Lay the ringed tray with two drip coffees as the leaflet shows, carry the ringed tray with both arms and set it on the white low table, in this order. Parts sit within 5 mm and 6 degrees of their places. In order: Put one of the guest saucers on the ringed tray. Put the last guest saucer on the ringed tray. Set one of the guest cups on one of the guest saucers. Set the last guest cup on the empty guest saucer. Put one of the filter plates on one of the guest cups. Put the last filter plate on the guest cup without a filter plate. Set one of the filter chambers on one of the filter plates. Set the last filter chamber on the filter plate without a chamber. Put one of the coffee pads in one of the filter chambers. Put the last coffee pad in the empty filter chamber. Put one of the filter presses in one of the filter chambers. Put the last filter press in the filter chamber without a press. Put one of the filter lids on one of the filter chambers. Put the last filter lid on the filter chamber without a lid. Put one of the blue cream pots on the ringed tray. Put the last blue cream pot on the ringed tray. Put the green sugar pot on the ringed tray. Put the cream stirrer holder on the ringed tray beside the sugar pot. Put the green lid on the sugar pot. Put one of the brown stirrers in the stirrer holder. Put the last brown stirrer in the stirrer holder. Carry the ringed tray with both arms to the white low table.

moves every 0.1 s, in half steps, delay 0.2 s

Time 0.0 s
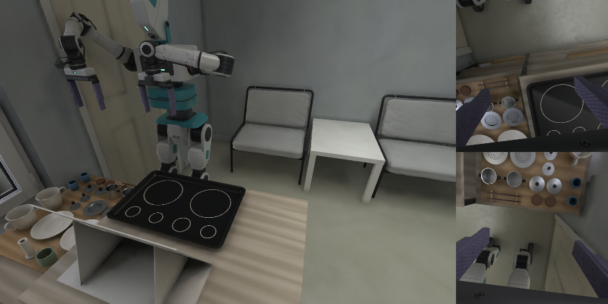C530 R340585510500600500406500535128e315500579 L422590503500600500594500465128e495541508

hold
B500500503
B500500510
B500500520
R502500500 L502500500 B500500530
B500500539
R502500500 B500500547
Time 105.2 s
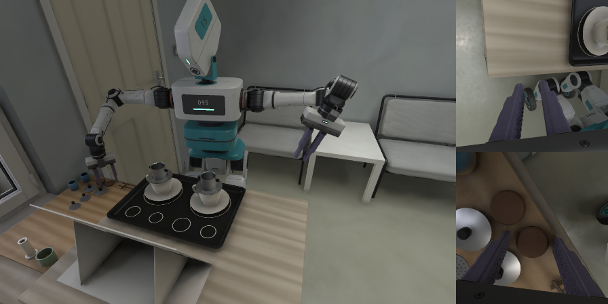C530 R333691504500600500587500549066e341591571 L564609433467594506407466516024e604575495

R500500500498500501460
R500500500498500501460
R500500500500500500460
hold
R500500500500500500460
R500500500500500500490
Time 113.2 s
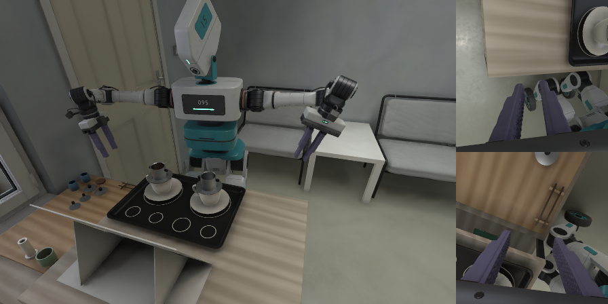C530 R359632484520598500501500600066e337585557 L564609433467594506407466516024e604575495

R430572538500466496500
R430572538502466495500
R430572538502466495500
R430572538502466495500
R430572538502466495500
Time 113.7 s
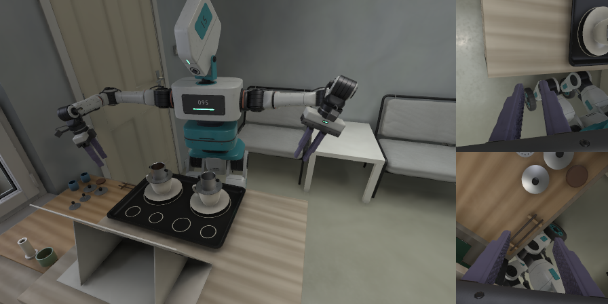C530 R339652495525596509469499595066e338587562 L564609433467594506407466516024e604575495

R429572536503466496500
R427570537504466495500
R433566536504468495500
R459540522502480499500
R487512505
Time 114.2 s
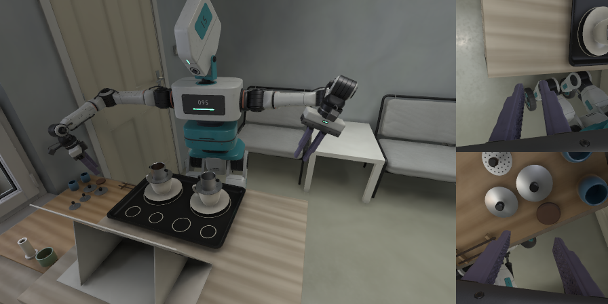C530 R319672506527594520440500580066e337587553 L564609433467594506407466516024e604575495

R499500498
hold
hold
hold
hold
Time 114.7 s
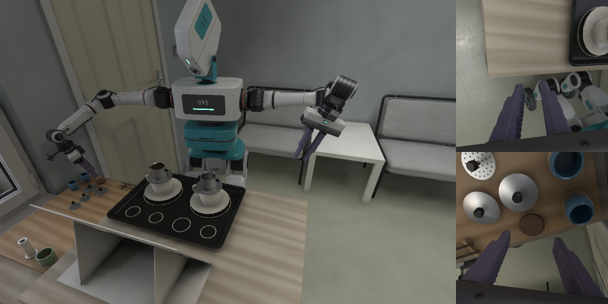C530 R316675507526594522436500577066e337587552 L564609433467594506407466516024e604575495

R501500497
hold
R502500499
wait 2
R509528509
R518554517
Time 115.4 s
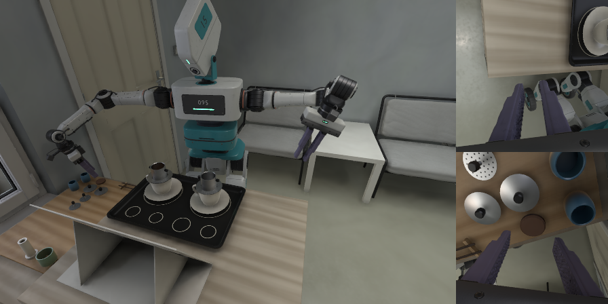C530 R316675507526594522436500577066e337587552 L564609433467594506407466516024e604575495

R517558516
R510550510
R505538504
R501526502
R500512500
